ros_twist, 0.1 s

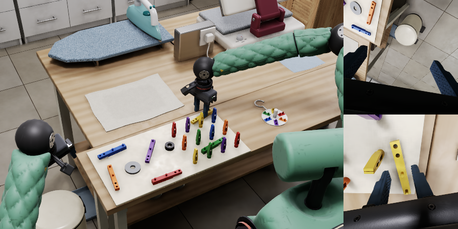R 773 -60 53, 0 0 -100, 94 34 0, 36. L 454 568 295, 37 -17 -91, -23 94 -26, 110. Base. Camera -440 630 1214, 69 -32 -65, -40 -92 3

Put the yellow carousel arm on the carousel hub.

right_twist: {linear: {x: -0.006, y: -0.007, z: -0.081}, angular: {x: 0.00, y: 0.00, z: 0.00}}
right_gripper: {position: 0.024}
left_twist: {linear: {x: 0.000, y: 0.000, z: 0.000}, angular: {x: 0.00, y: 0.00, z: 0.00}}
left_gripper: {position: 0.110}
cmd_vel: {linear: {x: 0.000, y: 0.000}, angular: {z: 0.00}}
